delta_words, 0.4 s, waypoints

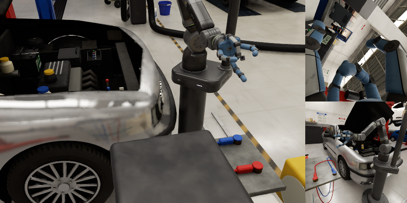R 302 370 859, 26 -6 -96, -16 -99 2, 50, tips 0 -86 147, 39 0 147, 0 -21 94, -34 0 147. Camera 1537, -1 54 84, 100 1 0

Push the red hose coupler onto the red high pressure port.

R left 30 down 4 near 38 tipaway 9 cw 10 tipright 31 close 1t500500500i500500500m500500500r500500500
